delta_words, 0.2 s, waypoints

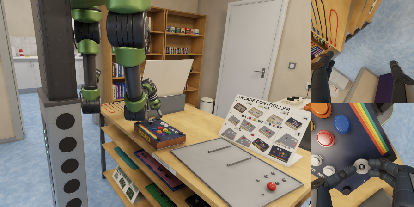R -13 484 1195, -17 99 0, -99 -17 1, 23, tips 0 -21 129, 12 20 131, -12 19 131. L -484 425 1406, -17 83 53, -50 39 -78, 126, tips 0 75 145, 12 -74 147, -12 -74 147. Base. Camera 1366, 1 29 96, 100 -4 0

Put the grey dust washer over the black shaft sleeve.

R left 1 down 3 tipright 8 close 15t500504498i500496498m500499500 L right 0 tipaway 0 B500500500
